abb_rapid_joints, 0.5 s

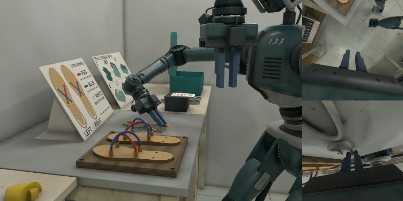R joints 82 61 -103 89 -49 83 -111, 378 -254 27, -45 55 -71, -78 -63 0, 11. L joints -33 131 48 103 -56 90 124, 416 278 275, -1 1 -100, -99 11 1, 18. Torso joints 350. Base. Camera 757 845 375, -28 -93 -21, -96 29 0
T_ROB_R: MoveAbsJ [81.9,60.7,-102.7,89.1,-49.1,82.8,-110.6], vmax, fine, tool0;
T_ROB_R: g_MoveTo 10.9;
T_ROB_L: MoveAbsJ [-32.7,130.6,47.8,103.0,-56.4,89.9,123.8], vmax, fine, tool0;
T_ROB_L: g_MoveTo 17.9;
Set_torso [349.7];
Set_base [0.0,0.0,0.0];

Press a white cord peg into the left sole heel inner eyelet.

T_ROB_R: MoveAbsJ [100.6,54.8,-98.6,102.7,-59.9,89.3,-90.8], vmax, fine, tool0;
T_ROB_R: g_MoveTo 0.0;
T_ROB_L: MoveAbsJ [-32.7,130.6,47.8,103.0,-56.4,89.9,123.7], vmax, fine, tool0;
Set_base [0.1,0.2,0.0];
